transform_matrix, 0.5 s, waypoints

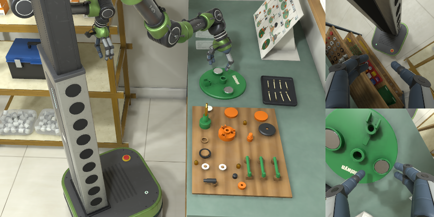R 588 -69 918, -1 4 -100, -39 92 4, 65, tips 0 -42 146, 12 40 147, -12 40 146. L 118 191 962, -10 -39 -91, -24 90 -36, 50, tips 0 34 145, 12 -33 146, -12 -33 146. Base. Camera -351 -1330 2118, 33 64 -69, 89 -46 -1
right matrix: -0.921 -0.389 -0.010 0.588 -0.389 0.921 0.036 -0.069 -0.005 0.037 -0.999 0.918; gripper: 0.065; thumb: 0.000 -0.042 0.146; index: 0.012 0.040 0.147; middle: -0.012 0.040 0.146
left matrix: -0.966 -0.241 -0.096 0.118 -0.186 0.901 -0.393 0.191 0.182 -0.361 -0.914 0.962; gripper: 0.050; thumb: 0.000 0.034 0.145; index: 0.012 -0.033 0.146; middle: -0.012 -0.033 0.146
base: 0.000 0.000 0.000

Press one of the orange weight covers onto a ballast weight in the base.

right matrix: -0.994 -0.105 0.000 0.544 -0.105 0.994 0.031 -0.182 -0.003 0.031 -1.000 0.923; gripper: 0.066; index: 0.012 0.041 0.147; middle: -0.012 0.041 0.146
left matrix: -0.966 -0.241 -0.096 0.118 -0.186 0.901 -0.392 0.190 0.181 -0.360 -0.915 0.962; thumb: 0.000 0.034 0.146
